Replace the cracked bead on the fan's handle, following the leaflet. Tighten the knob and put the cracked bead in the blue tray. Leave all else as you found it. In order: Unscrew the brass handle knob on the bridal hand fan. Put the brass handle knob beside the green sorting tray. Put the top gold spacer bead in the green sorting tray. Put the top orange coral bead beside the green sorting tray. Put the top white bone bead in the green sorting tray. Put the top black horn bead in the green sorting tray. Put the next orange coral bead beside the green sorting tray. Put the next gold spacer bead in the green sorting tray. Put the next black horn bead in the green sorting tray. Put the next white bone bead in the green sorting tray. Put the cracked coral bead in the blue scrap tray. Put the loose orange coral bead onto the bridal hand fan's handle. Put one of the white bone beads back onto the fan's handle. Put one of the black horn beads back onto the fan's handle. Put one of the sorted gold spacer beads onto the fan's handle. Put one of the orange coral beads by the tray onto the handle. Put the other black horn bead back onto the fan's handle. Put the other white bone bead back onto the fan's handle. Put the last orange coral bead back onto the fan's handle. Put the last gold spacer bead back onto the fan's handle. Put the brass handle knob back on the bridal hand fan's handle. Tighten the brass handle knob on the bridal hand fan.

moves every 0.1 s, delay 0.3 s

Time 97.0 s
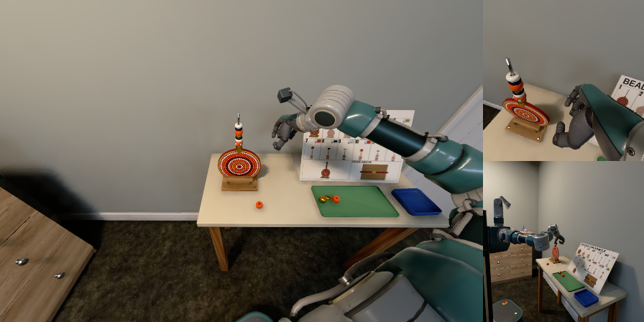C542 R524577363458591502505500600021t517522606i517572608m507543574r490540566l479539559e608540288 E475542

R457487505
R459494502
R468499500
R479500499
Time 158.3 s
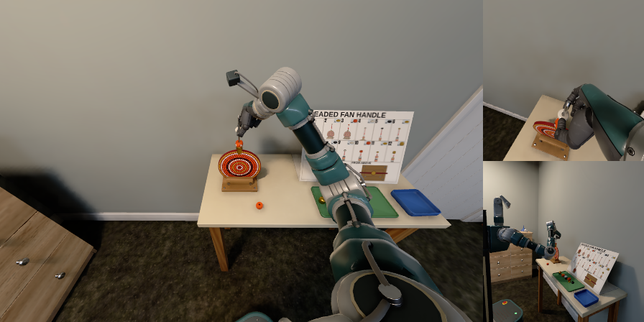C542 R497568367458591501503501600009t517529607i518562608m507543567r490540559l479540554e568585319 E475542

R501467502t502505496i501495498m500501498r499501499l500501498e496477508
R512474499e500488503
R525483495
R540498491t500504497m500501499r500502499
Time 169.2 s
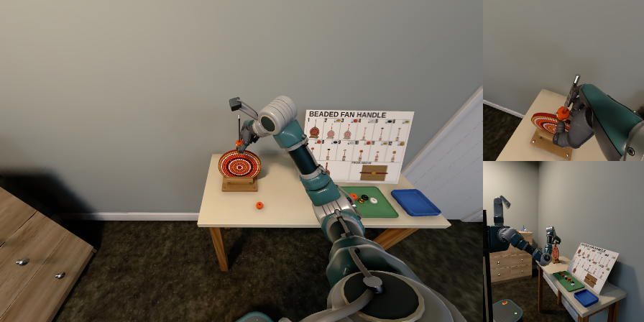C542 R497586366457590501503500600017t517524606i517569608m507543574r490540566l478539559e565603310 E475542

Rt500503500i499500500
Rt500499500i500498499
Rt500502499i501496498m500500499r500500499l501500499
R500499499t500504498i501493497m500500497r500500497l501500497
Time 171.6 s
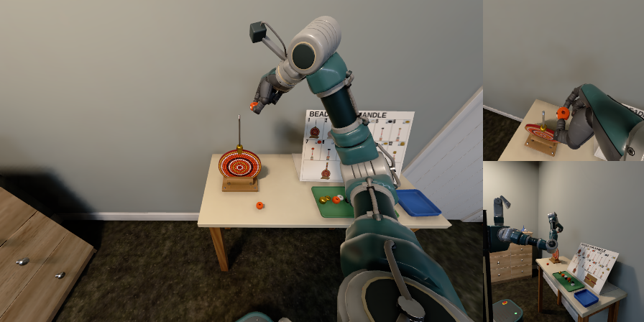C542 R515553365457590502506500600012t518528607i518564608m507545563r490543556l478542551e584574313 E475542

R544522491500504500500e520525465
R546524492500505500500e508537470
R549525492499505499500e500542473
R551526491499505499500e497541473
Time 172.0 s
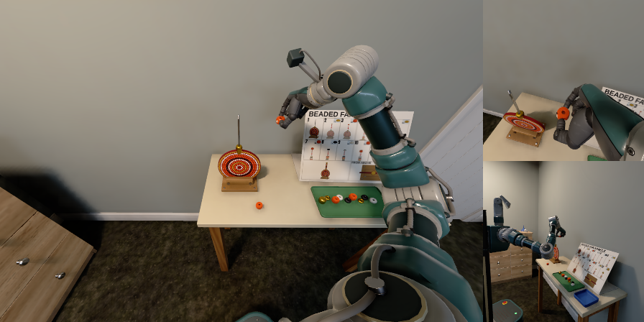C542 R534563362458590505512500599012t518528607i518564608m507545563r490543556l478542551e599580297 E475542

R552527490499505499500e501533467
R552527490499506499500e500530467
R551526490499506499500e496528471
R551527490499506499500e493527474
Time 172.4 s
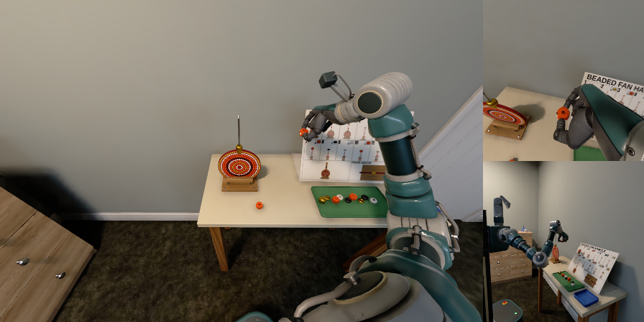C542 R554573359457590508518500598012t518528607i518564608m507545563r490543556l478542551e599596285 E475542

R551528490499505499500e493524475
R551527490500505499500e494520477
R550527491500505499500
R550527491499505499500
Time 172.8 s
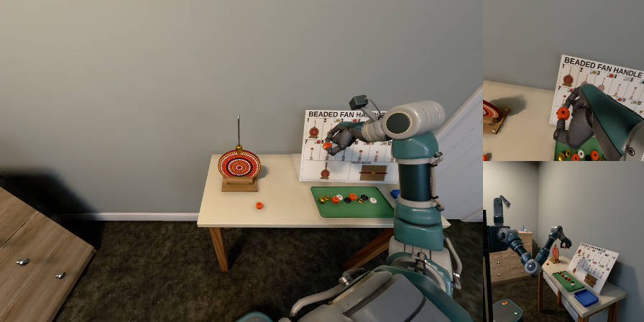C542 R574584356458590511526500597012t518528607i518564608m507545563r490543556l478542551e597606274 E475542

R550526491499505499500
R550526490500505499500
R550526490500505499500t499506497
R550525490500505499500
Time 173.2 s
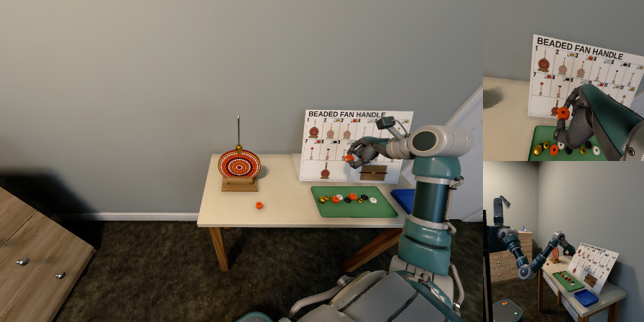C542 R595595353459590513532501595012t518528607i518564608m507545563r490543556l478542551e595611267 E475542

R550525491500506500500
R550526491500506500500
R550526491500505499500
R550525491500505499500
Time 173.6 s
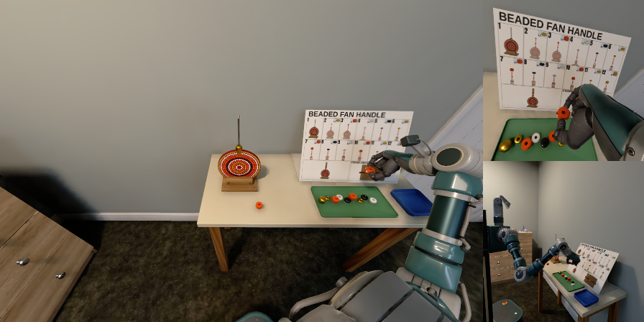C542 R616605349460590516538500592012t517528607i517564608m507545563r490543556l478542551e595613262 E475542

R550525491500505499500
R549525491500505499500
R546523491499505499500
R542521492499505499500
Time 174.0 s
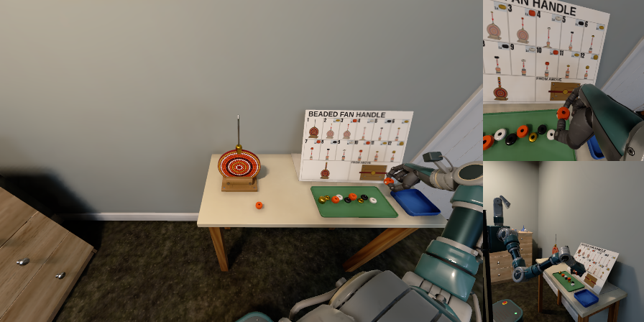C542 R636616346461590519545501589012t517528607i517564608m507545563r490543556l478542551e597611261 E475542

R533516494500504499500
R523511496
R512505498
R504502499500501499500
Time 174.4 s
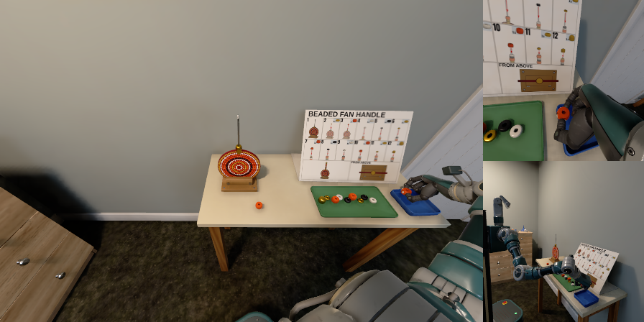C542 R655626343462590521550501586012t517528607i517564608m507545563r490543556l478542551e601606263 E475542

R500499500
hold
hold
hold
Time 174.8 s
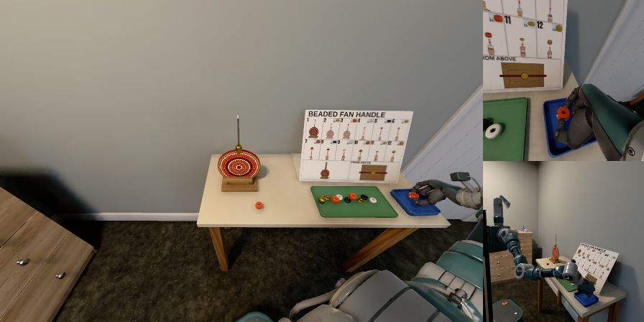C542 R660628342463590522552501586012t517528607i517564608m507545563r490543556l478542551e601605263 E475542

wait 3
R499499500
hold
hold
R498500500
R498504497
R499509494
R499513494
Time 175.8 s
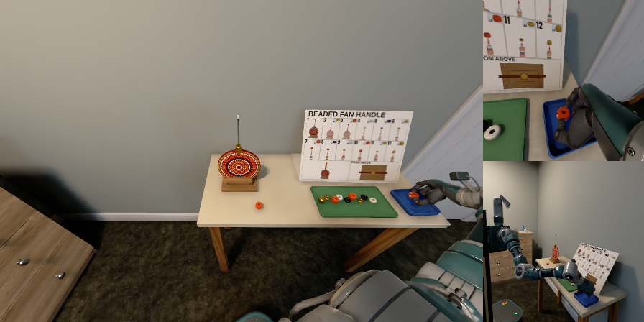C542 R660628343463590522552500585012t517528607i517564608m507545563r490543556l478542551e601605263 E475542

R499515497
R499512499
R499508500
hold
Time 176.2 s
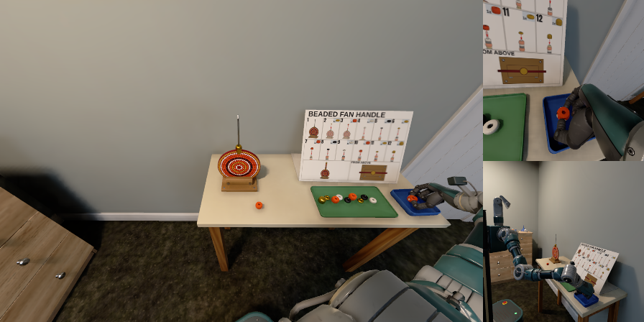C542 R659633341463590522552500585012t517528607i517564608m507545563r490543556l478542551e600607262 E475542

hold
hold
Rt500503499i501496499
R499499499500501500500t500500499i500499500
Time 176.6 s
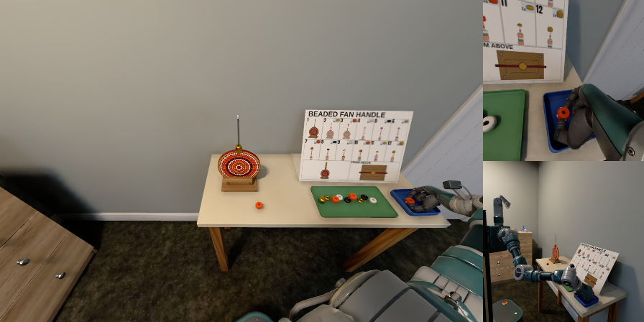C542 R659635341463590522552500585012t517528607i517564608m507545563r490543556l478542551e600607262 E475542

Rt500499500i500501500
R499498499t500498500i500501499
R499493500t500497500i500502499
R498485500t500497500i500503500
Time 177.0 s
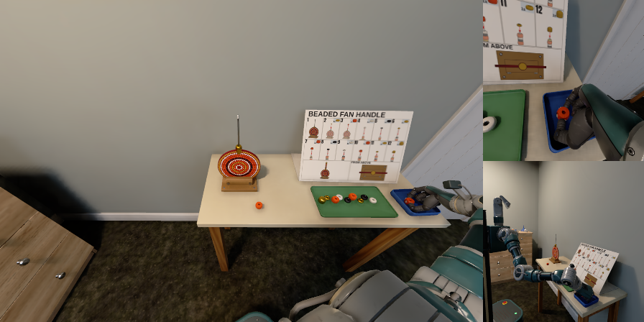C542 R659635341463590522553500585013t517527607i517566609m507545563r490543556l478542551e600607262 E475542

R494474500t499493500i499508500m500499504r500498504l500498502
R486469500t499495500i499506500m500499506r500499503l500499503
R468477500500497500500t499497500m500500506r500498507l501498505
R451490499500494500500m500500506r500500504l500499503
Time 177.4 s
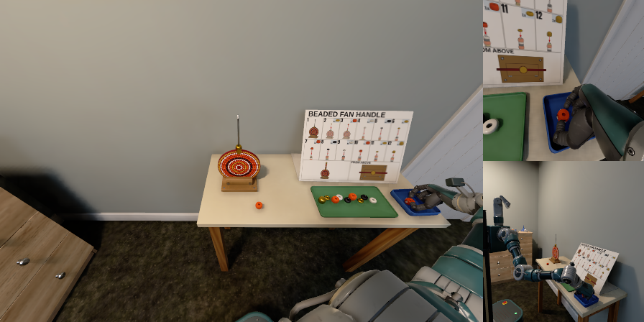C542 R659630341464590522553500585020t517523607i517570608m507545564r490543557l478542552e600607262 E475542

R441499499500493500500m499499505r500500504
R439499499500493501500r500500502l500500502
R438500499500493501500m500500502r500500502
R439500499500493501500
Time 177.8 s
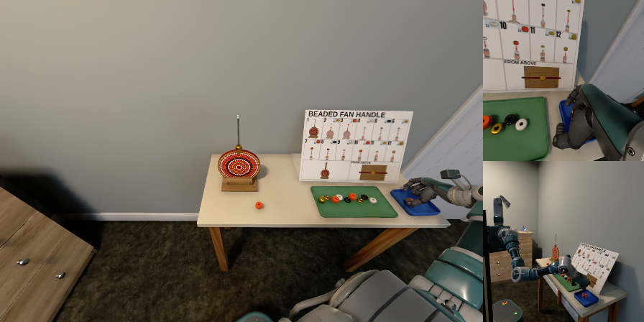C542 R642624341463591520548500588024t516520607i516573608m507544572r490541563l478540556e595614257 E475542

R439500500500493501500r500499501l500500502
R439500500500494501500r500499501
R439500500500493501500
R439500499500493501500r500500501l501499501
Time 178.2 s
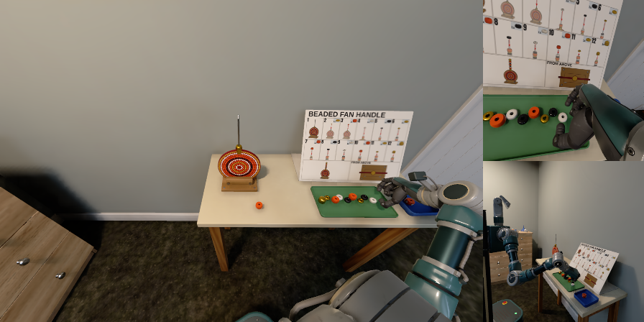C542 R618624340462591516540500592024t516520607i516573608m506544574r490541565l478540558e586623253 E475542

R439500499500493501500r500500501
R439500499500493501500
R440500499501493501500
R440499499501494501500
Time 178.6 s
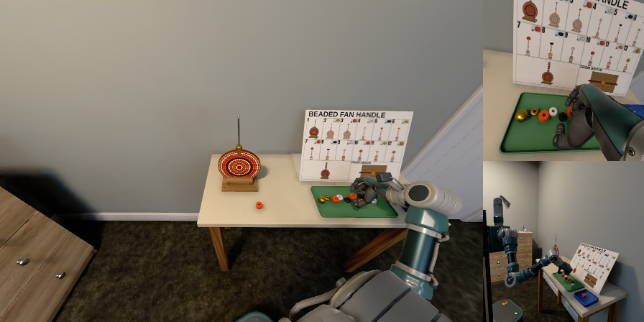C542 R594624340460591513531501595024t516520607i516573608m506544574r490540566l479539560e578628249 E475542

R440499499500494501500
R440499499500493501500
R440500499500493501500
R440499499500493500500
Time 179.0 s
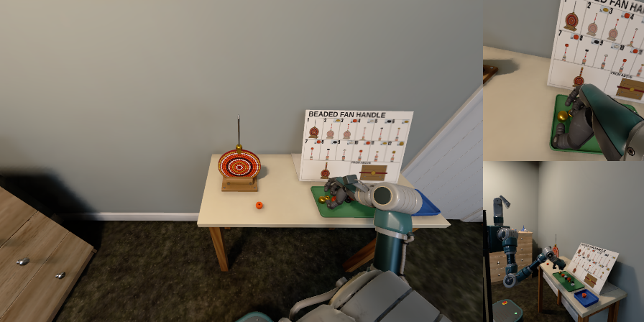C542 R569624339459591509523500597024t516520607i516573608m506544574r490540566l479539560e571632248 E475542

R440499499500494500500
R440499499500494501500
R440499499500493501500
R441500499500493501500
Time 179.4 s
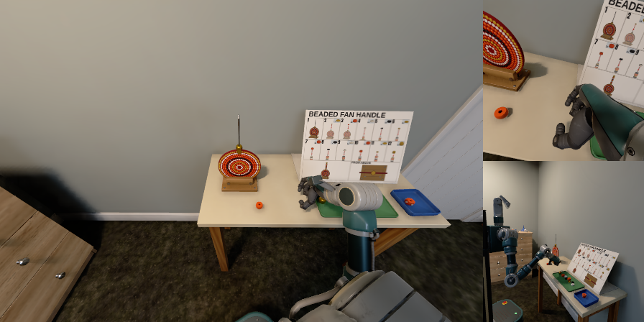C542 R545624339459591505514500599024t516520607i516573608m506544574r490540566l479539560e564635250 E475542

R447505499501494500500
R455510498501495500500e489503500
R472513498e504499494
R488514498e509498491
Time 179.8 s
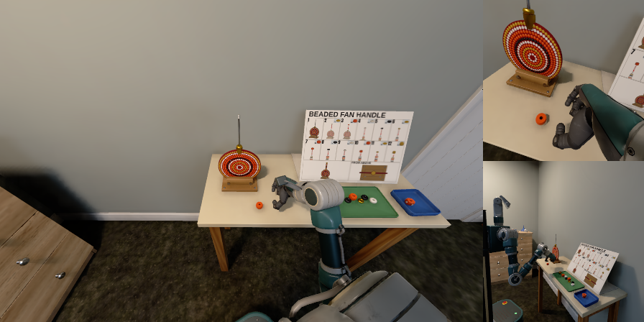C542 R522625339458591502505501600024t516520607i516573608m506544574r490540566l479539560e557637254 E475542

R498510499500500501500
hold
hold
hold
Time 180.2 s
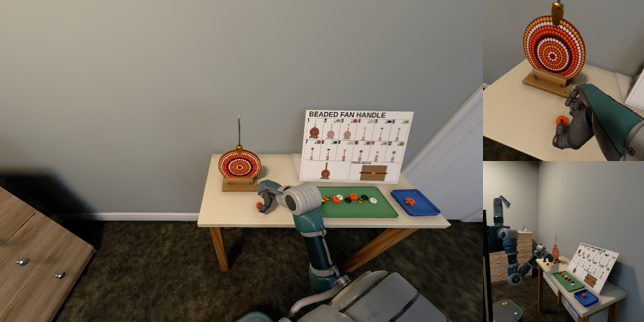C542 R515630338458591501502500600024t516520607i516573608m506544574r490540566l479539560e558637251 E475542

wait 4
R500500498
hold
R500499499
hold
hold
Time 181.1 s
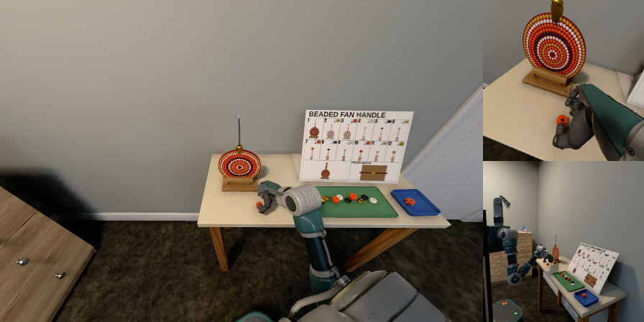C542 R515630338457590501502500600024t516520607i516573608m506544574r490540566l479539560e558637251 E475542

R500502498
R500503498
R501505497
R501505497
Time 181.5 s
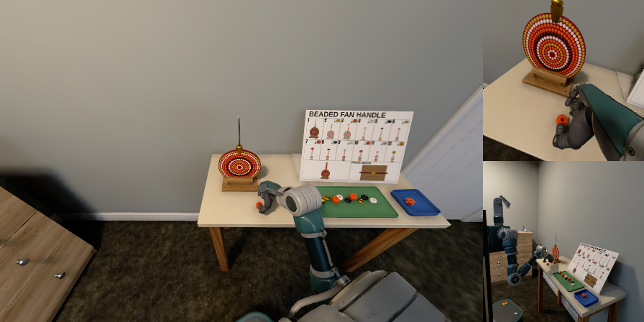C542 R515630338457590501502500600024t516520607i516573608m506544574r490540566l479539560e558637251 E475542

R501505497
R500504497
R500504497
R500505498
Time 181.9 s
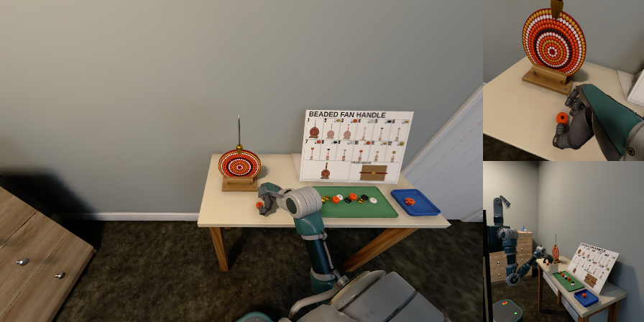C542 R515632338457590501502500600024t516520607i516573608m506544574r490540566l479539560e558637248 E475542

R500505499
R500505499
R499505499
R499505499
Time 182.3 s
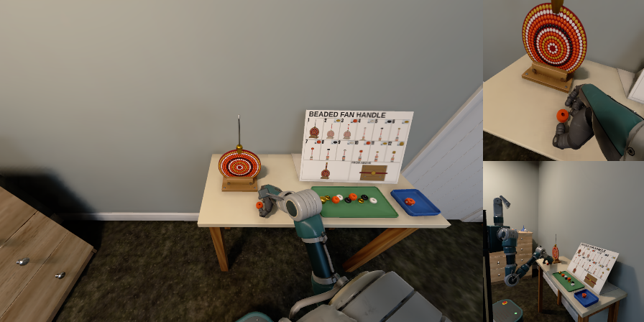C542 R516634337457590501502500600024t516520607i516573608m506544574r490540566l479539560e558637246 E475542

R499505499
R500505499
R500505499
R500505499
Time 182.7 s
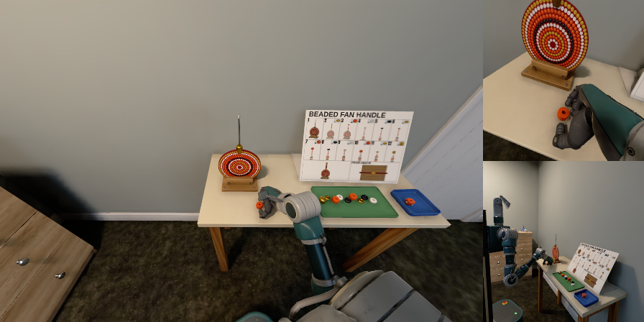C542 R516636337457590501502500600024t516520607i516573608m506544574r490540566l479539560e558637244 E475542

R499499499
Rt500501500
R499499500
hold
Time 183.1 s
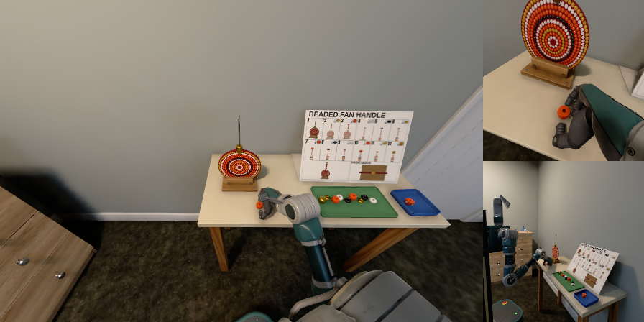C542 R516638337457590501502500600024t517520606i517573608m506544574r490540566l479539560e558637244 E475542

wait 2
R499499500t501504500i501496500
R499499501500501500500t501505500i501495500
R499499501i501495500
Ri500495500
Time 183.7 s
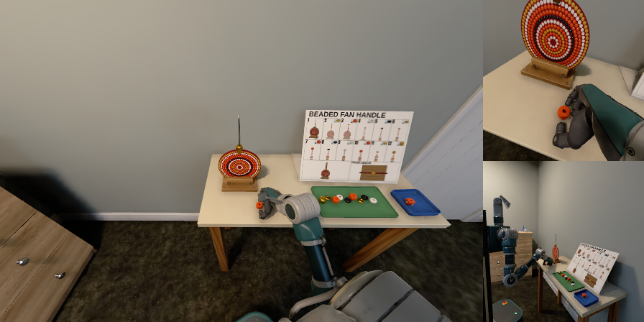C542 R516637337457590501502500600023t516521606i516573608m506544574r490540566l479539560e558637244 E475542

Rt500501500i500495500
Rt500501500i500495500
Rt500503500i500499500
Rt500501499i501498499r500500499l500500499
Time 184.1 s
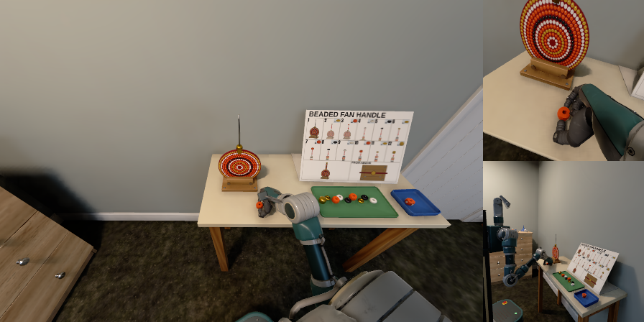C542 R515637337457590501503501600015t517526606i517567608m506544574r490540566l479539560e558637244 E475542

Rt500503499i501496498m500500497r500500497l500500498
R500498499t500503498l501500497
R500493499t500505499i500494498m500500497r500500497
R499487500m500500497r500500497l501501497
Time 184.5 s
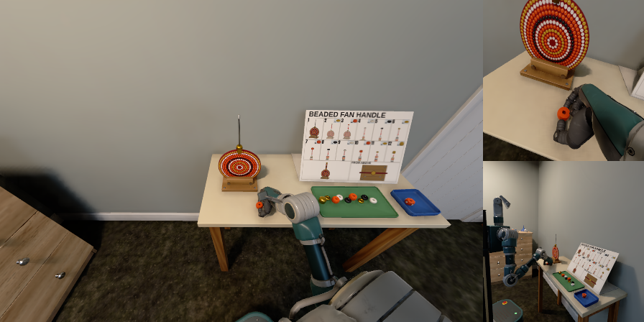C542 R515637337457590501503501600013t517526606i518565608m507544574r490540566l479539559e558637244 E475542

R498476502i501494498m500500497r500500497
R497466503m500500497r500500497l500500498
R495455507m500500497r500500497l500500498
R493449510
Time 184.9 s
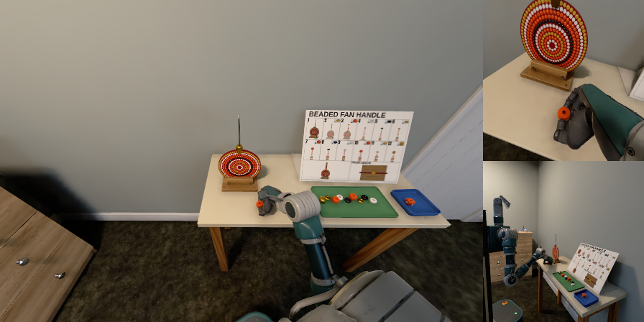C542 R515634338457590501503500600012t517527607i517564608m507544569r490540562l479539556e558637248 E475542

R492446511m500500497r500501497l500501498
R492446511e511476566
R492446511500499500500e527464566
R492445512m500501498r499501499l500501499e534454563
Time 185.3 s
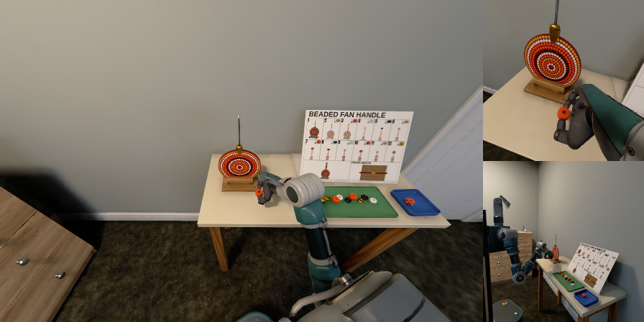C542 R514615341458591501503500600012t517528607i518564608m507544566r490540559l479540553e557634270 E475542

R492445511500499501500e531447558
R491445511e528442551
R492446511t501504498r500502499l500501499e525439545
R491445511e521436538
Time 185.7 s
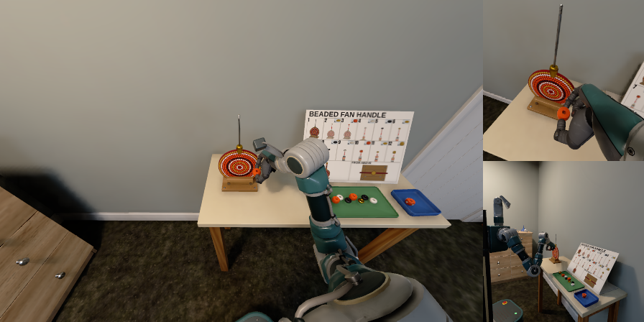C542 R511594346458591501503500600012t517528607i518564608m507544563r490541557l478541552e568617295 E475542

R491446511500499501500e517437531
R490447512e512439525
R488453517e504445521
R484460523500499500500e499453517
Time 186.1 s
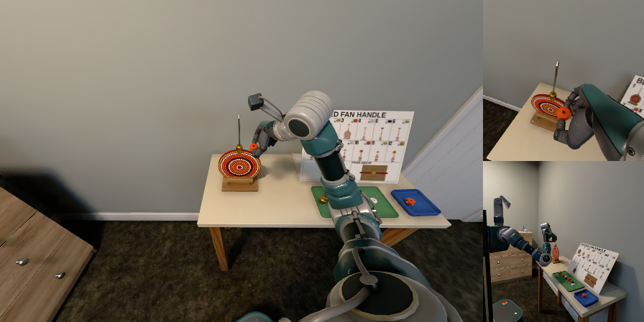C542 R508572350458591501503500600012t518528607i518564608m507545563r490543556l478542551e576591312 E475542

R481477529e495466512
R480491531e492482509
R484501525
R488503516
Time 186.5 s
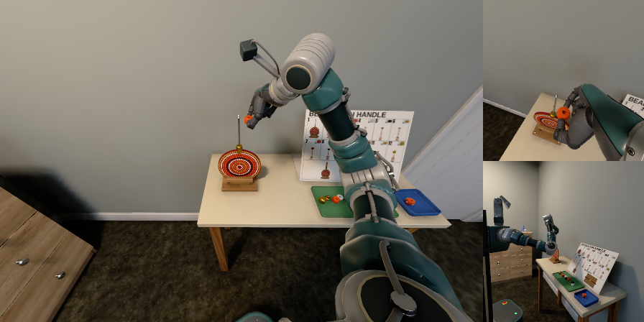C542 R503554358458591500502501600012t518528607i518564608m507545563r490543556l478542551e576571320 E475542

hold
R497501501
hold
R499500499
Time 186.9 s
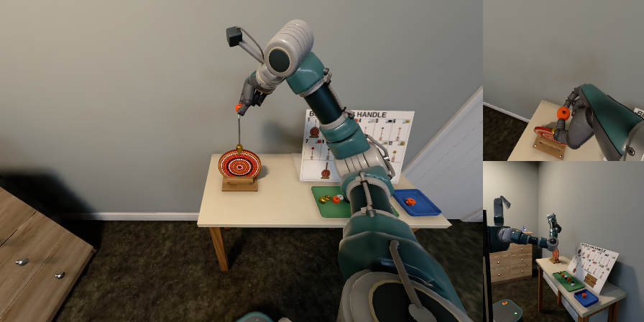C542 R498553368458591500502501600012t518528607i518564608m507545563r490543556l478542551e572569322 E475542

R499500498501500500500
hold
R499500498
R499501498
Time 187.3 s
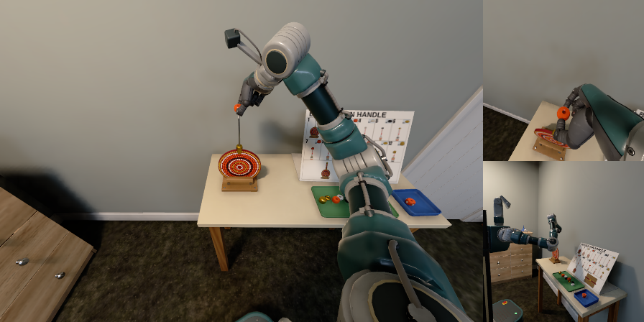C542 R497554368458591500502501600012t518528607i518564608m507545563r490543556l478542551e572569322 E475542

R499503498
R499504498
R499504498
R499504498
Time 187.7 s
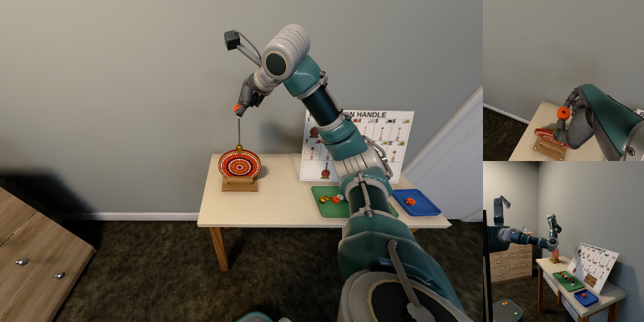C542 R497555368458591501502500600012t518528607i518564608m507545563r490543556l478542551e573570322 E475542

R499504498
R500504498
R499499499
R499499499
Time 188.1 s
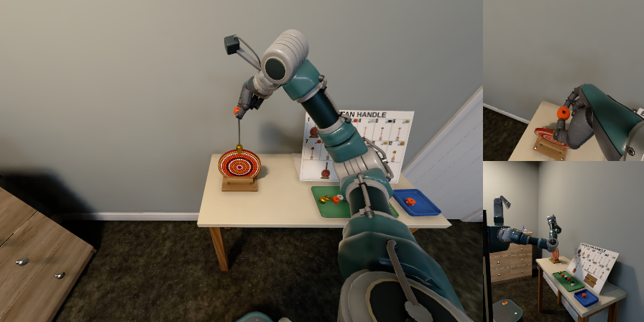C542 R497556368458591501502500600012t518528606i518565608m507545563r490543556l478542551e573571321 E475542

hold
hold
Rt498503499
hold
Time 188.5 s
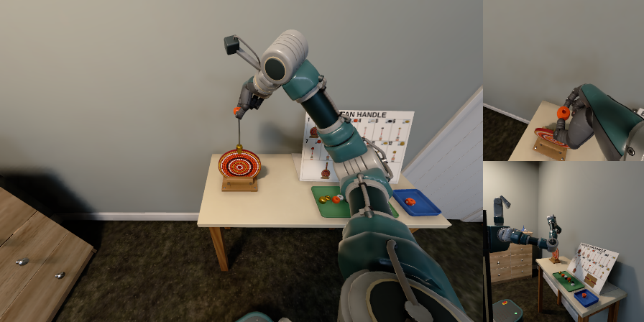C542 R497556368458591501502500600012t519528606i518565608m507545563r490543556l478542551e573571321 E475542

hold
hold
R500502499
R500503499
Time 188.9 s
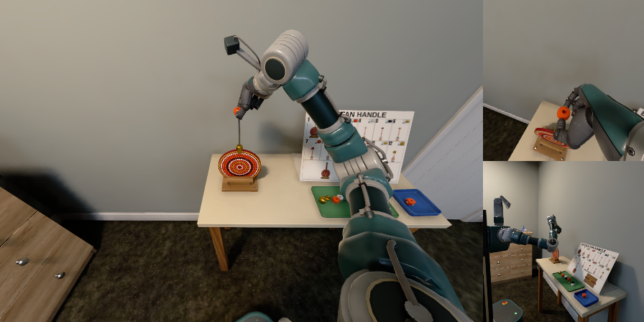C542 R497556368458591501502500600012t518528607i518565608m507545563r490543556l478542551e573571321 E475542

R500504499
R500499499
hold
hold
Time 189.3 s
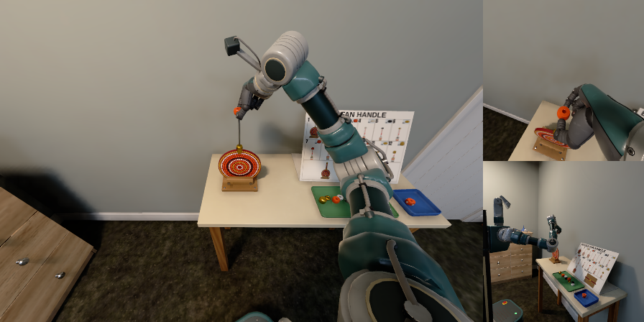C542 R497557368458591501502500600012t518528606i518565608m507545563r490543556l478542551e573571321 E475542

R499500498
hold
hold
hold
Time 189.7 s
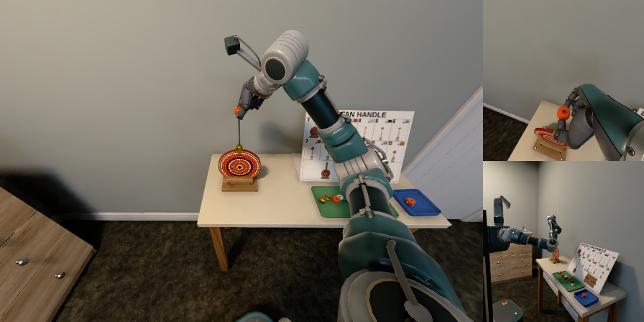C542 R497556368458591501502500600012t517528607i518565608m507545563r490543556l478542551e573571321 E475542

R499501498
R499503498
R499504498
hold
R499499499
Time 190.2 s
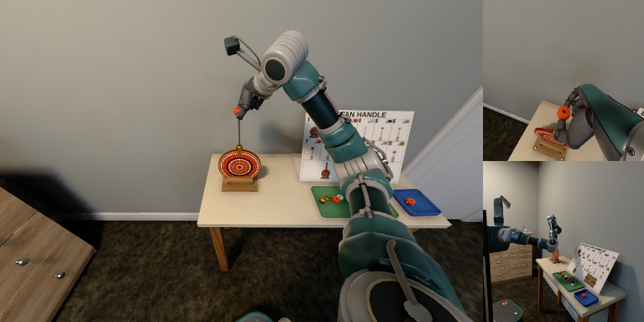C542 R497557368458591501502500600012t517528606i518565608m507545563r490543556l478542551e573571321 E475542

hold
hold
hold
hold
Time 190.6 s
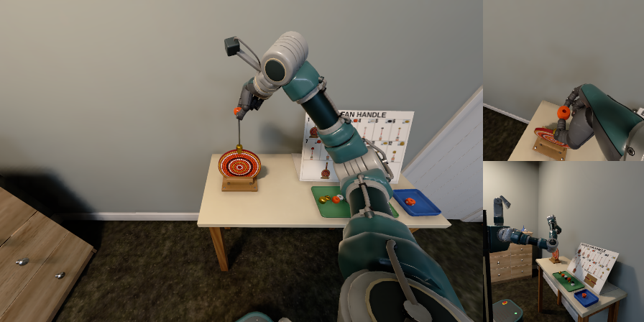C542 R497557368458591501502500600012t517528607i518565608m507545563r490543556l478542551e573571321 E475542

hold
R499501498
R500502498
R500503498
hold
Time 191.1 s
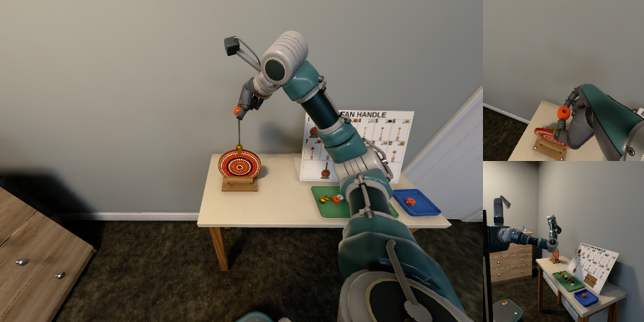C542 R497557368458591501502500600012t517528607i518565608m507545563r490543556l478542551e573571321 E475542

R499499499
hold
hold
Rt501503498
